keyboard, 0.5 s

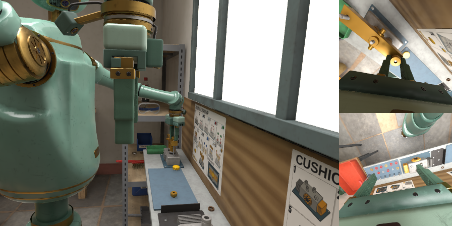R -56 65 309, 0 100 0, -10 0 99, 110. L 35 325 1190, 0 100 0, 62 0 -78, 26. Base. Camera 480, 0 16 99, 100 -3 0

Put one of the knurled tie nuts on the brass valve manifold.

L> d1 w1 q43 z11
